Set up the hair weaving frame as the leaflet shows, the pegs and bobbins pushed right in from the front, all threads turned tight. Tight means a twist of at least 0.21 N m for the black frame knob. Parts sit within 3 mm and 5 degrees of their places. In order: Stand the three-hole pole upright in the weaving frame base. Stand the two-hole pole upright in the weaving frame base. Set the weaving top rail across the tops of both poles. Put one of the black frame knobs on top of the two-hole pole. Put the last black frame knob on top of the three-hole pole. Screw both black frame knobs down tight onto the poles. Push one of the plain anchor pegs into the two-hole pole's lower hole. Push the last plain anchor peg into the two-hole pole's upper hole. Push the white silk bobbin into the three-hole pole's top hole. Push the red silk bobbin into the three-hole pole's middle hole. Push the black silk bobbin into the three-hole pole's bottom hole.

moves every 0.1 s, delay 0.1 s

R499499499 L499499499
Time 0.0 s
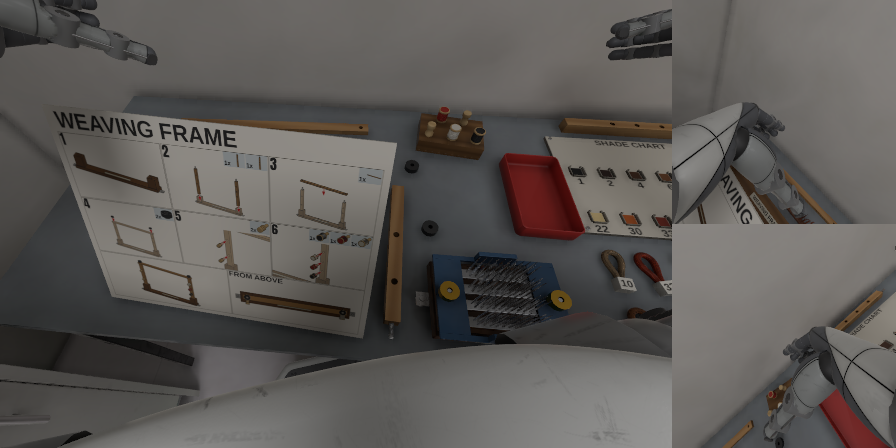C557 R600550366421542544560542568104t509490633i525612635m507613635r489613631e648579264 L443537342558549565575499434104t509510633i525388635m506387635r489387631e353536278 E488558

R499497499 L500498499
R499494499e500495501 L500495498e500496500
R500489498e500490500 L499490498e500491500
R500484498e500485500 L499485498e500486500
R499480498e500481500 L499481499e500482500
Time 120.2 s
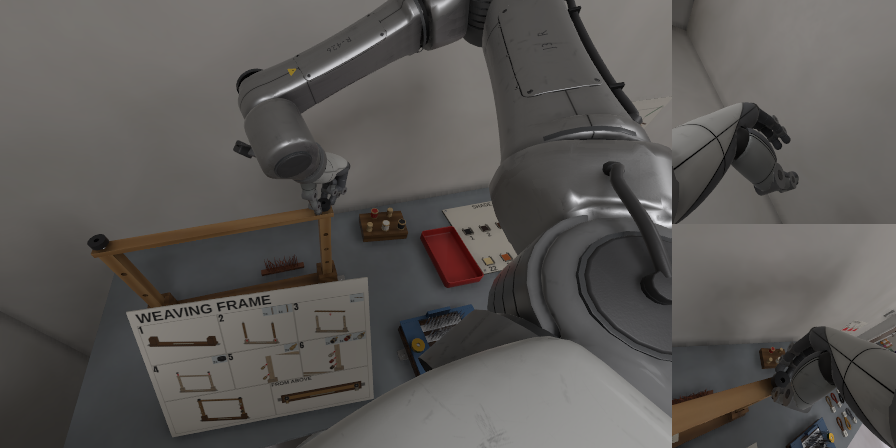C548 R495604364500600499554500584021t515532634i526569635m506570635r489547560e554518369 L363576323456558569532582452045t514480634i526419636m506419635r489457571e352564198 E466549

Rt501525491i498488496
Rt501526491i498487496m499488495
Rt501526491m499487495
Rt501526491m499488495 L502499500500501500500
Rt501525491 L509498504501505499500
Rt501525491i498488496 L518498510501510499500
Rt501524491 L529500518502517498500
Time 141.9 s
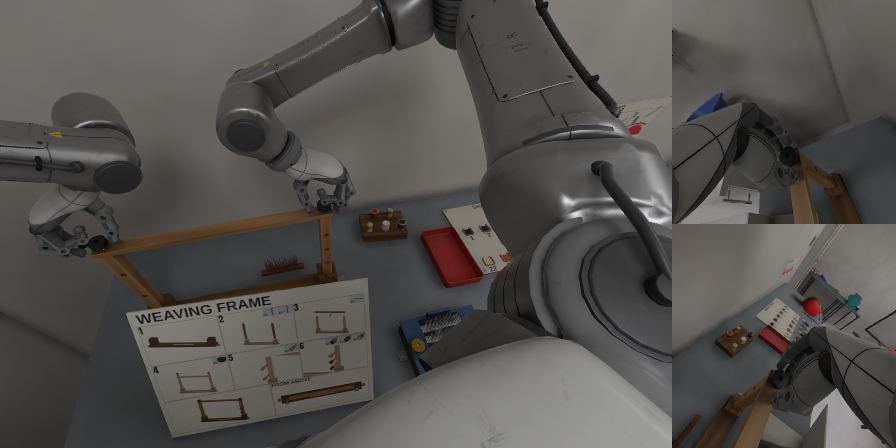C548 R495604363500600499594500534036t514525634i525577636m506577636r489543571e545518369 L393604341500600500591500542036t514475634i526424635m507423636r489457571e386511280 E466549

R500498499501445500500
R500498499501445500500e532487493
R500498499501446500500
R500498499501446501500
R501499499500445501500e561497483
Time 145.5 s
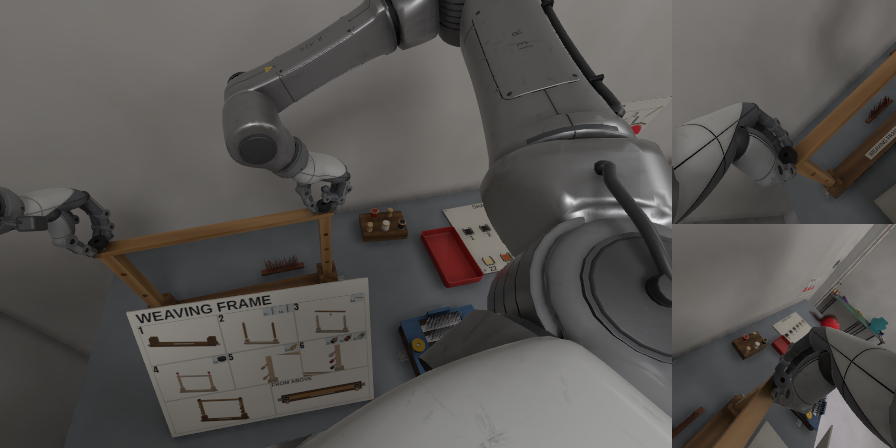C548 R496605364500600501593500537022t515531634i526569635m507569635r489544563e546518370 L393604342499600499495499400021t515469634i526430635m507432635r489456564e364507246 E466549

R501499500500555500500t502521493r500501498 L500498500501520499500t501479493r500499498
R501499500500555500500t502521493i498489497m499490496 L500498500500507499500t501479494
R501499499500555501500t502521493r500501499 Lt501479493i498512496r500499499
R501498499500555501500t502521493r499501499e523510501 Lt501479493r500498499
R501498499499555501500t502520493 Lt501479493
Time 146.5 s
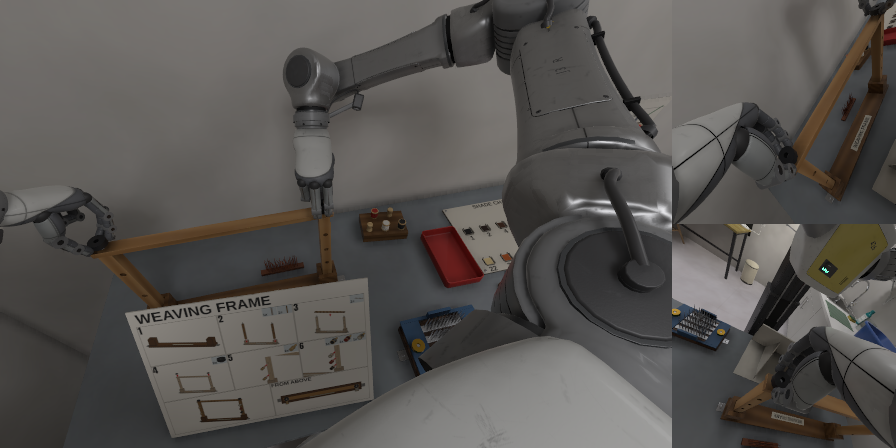C548 R495605363501600500489501401022t515531634i526569636m506569635r488546560e568527368 L392604341500600500470500405021t515468634i526430635m506432635r489453560e369499249 E466549

R501498499500555501500t501519495 Lt501479493
R500498499500555501500t501519495 Lt501479493
R500498499501555502500t501519494m500491497 Lt501479493
R500497498501554502500t501519494i498490497m500492497e528483479 Lt501479493
R500497498501548502500t501518494 Lt501479493
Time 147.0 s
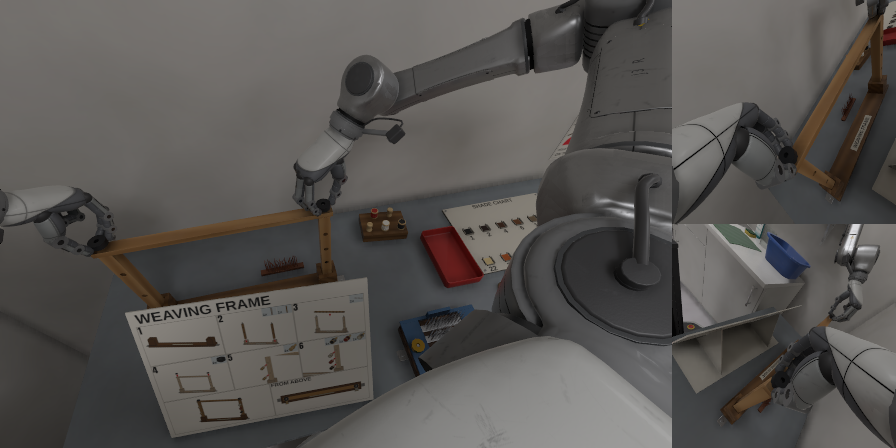C548 R495605364502600500409502458022t515531634i526569636m507569635r488546560e591524357 L392604342500600500470500405021t515468634i526430635m506432635r489453560e369499250 E466549

R499497498501539502500t501518495 Lt501479493
R499497498500523502500t501517495i499491497 Lt501479493
Rt501518495i499490497 Lt501479493
R500498498500501500500t501518495 Lt501479493i498512496
Rt501518495 Lt501479493m500508497
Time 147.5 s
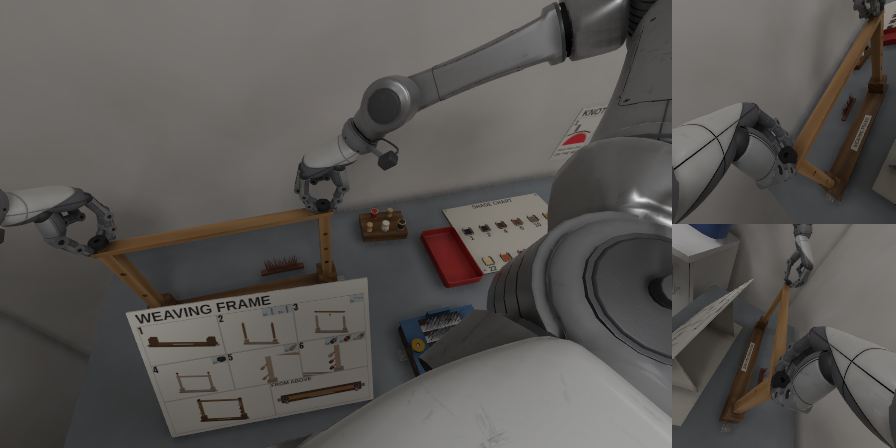C548 R495605364500600500400500504022t515531634i526569635m507569635r488546560e596516352 L392604342500600500470500405021t515468634i526430635m506432635r489453560e369499250 E466549

Rt501518495 Lt501479493
Rt501518495 Lt501479493
Rt501518495 Lt500479493
Rt501518495 Lt500479493
Rt501518495 Lt500479493
Rt501518495 Lt500479493
R500497498t501518495 Lt500479493
Rt501517495m500492497 Lt500479493
Rt501517495 Lt500479493
Rt501517495i498491497 Lt500480493
Rt501508498i499496499m500496499 Lt500490498i499506499m500504499
Rt500499500i501500500m499500500 L500498498t500499500i500499500m500500501
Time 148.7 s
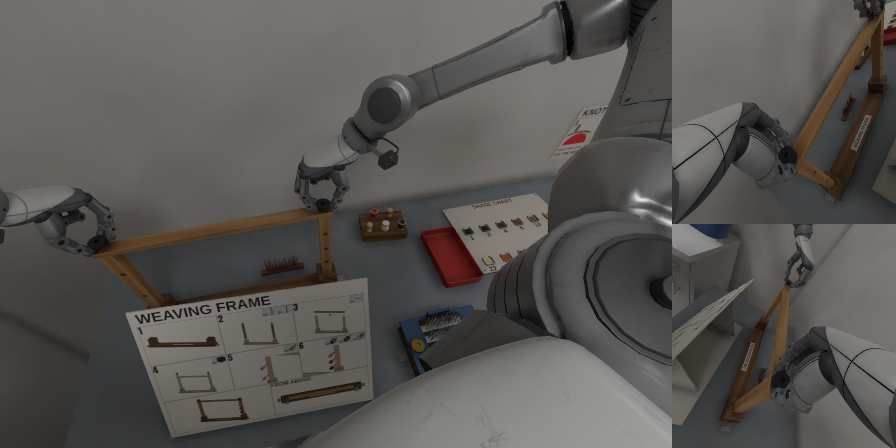C548 R495605364500600500400500504022t515531634i526569635m507569635r488546560e596516352 L392604342500600500470500405022t515469634i526430635m506432635r489453560e369499250 E466549

R500498499500493500500i500501500m500501500 L501498498500493500500t500501500m500499500e490513493
R500498499500481500500 L501499498500482500500
R500499498500466499500t500500499i499501500m500501500 L500500497500470500500i500499500m500499499e480533487
R499499498501454499500t500499500i500501500m500502500 L499499498500459500500t500501500i500498500m500499500
R499500499500447500500t499495500i500505500m500506500r500500501 L499499499501453501500t499505500i500494500m500494500r500501501
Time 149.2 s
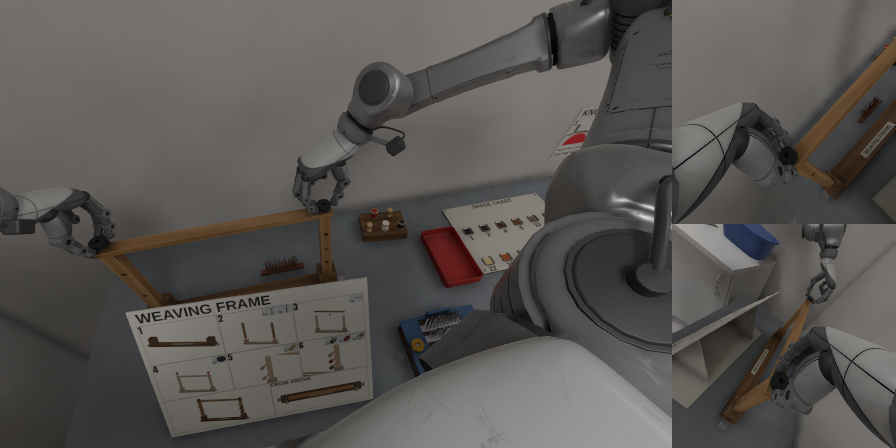C548 R495604364501600500405501467026t515529634i526571636m507571636r488546560e595520354 L392604342500600499503499400026t515471634i526428635m506429635r489453560e362509245 E466549

R500500500499445500500t499494500i500506499m500506499r500498505 L500499500501451501500m500494500r500502505e508506527
R500500499500445500500t499497500m500504499r501497507 L501499500500451501500i500498500r500501506
R500499498501445499500i500502500m500501500r501498507e450505521 L501499499500451501500t500501500r500501506e522496542
R500500498501446499500t500501500r500499506 L501500498500451501500r500501505
R499499498501446498500r500500504 L500499498499451501500r500502504e528498543
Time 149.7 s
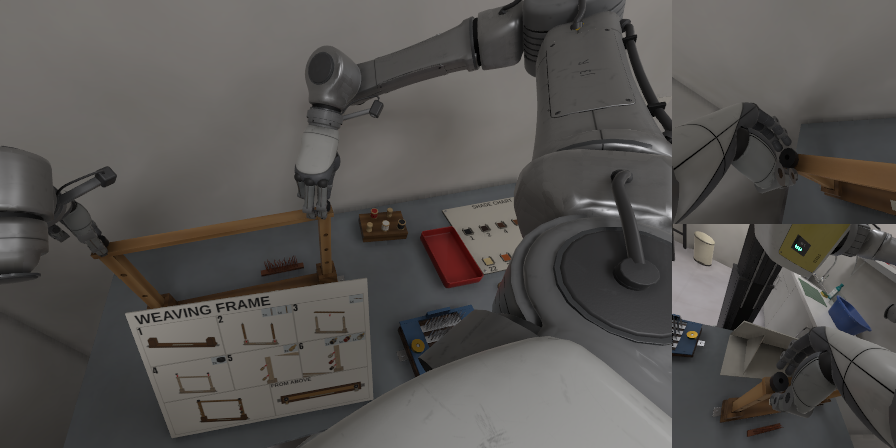C548 R495604363499600500479500402037t514524634i526577635m507577635r489543568e577527365 L392604342500600501581500442036t514476634i526424635m506423635r489455567e366512257 E466549

R500499498501445498500i499500500 L500499498499451501500r500501503
R500499499501445498500e453496508 L501499499499451501500e528503538
R500499499501445498500 L502499498499455501500
R500499498502445499500 L501499498499461501500
R500499498502445499500 L501499498499474500500
